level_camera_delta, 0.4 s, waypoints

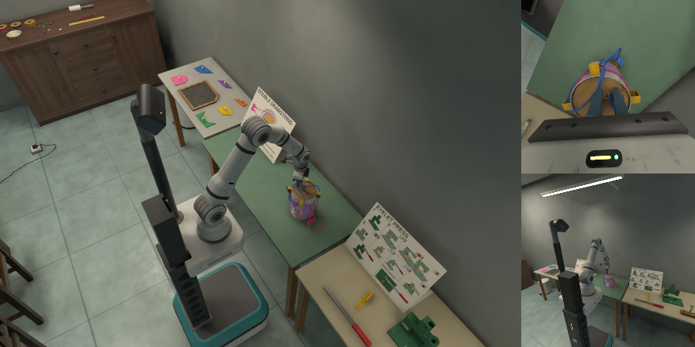R 172 1504 1235, 1 100 1, 28 -1 96, 17. Base. Camera 1718, -1 76 66, 100 2 0

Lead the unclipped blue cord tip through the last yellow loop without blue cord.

R516498498500592500502 B500500500
